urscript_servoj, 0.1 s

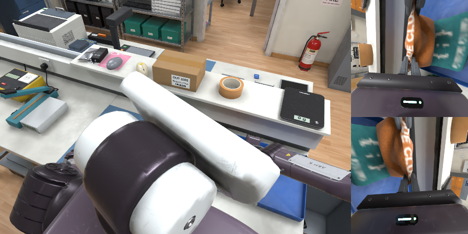R joints 82 27 -116 86 -19 -40 38, 654 -63 193, 75 14 -65, 65 1 76, 7. L joints 37 31 -57 88 -15 -40 -16, 651 60 193, 74 -26 -62, -65 -1 -76, 7. Torso joints 939. Base. Camera -6 -54 975, 63 29 -72, 41 -91 -1
servoj([1.4235, 0.4757, -2.0168, 1.5074, -0.3389, -0.6941, 0.6635]) # right
rq_move(238) # right
servoj([0.6379, 0.5337, -0.9968, 1.5288, -0.2578, -0.6995, -0.2786]) # left
rq_move(238) # left
set_torso([0.939])
set_base([0.000, 0.000, 0.0000])

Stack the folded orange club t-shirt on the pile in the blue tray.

servoj([1.3905, 0.4769, -2.0376, 1.5207, -0.3016, -0.7174, 0.6537]) # right
rq_move(245) # right
servoj([0.6038, 0.5458, -1.0225, 1.5398, -0.2145, -0.6934, -0.2903]) # left
rq_move(244) # left
set_base([0.000, 0.000, 0.0002])
